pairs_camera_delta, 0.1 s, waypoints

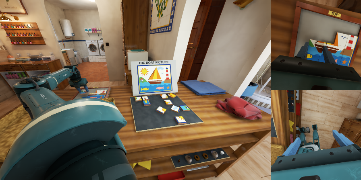R 392 84 -57, 0 87 50, 55 42 -73, 110. L -429 6 750, -2 66 75, 100 -5 7, 49. Base. Head 57 30. Camera 442, 0 -87 -50

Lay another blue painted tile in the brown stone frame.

R: position x=+0 y=+0 z=+0 | L: position x=-3 y=+9 z=+7 rotation rx=+0.3 ry=-0.3 rz=-0.3 grip=-6 | base forward=+0 left=+0 turn_left=+0.0 | head pan=-0.2 tilt=+0.0
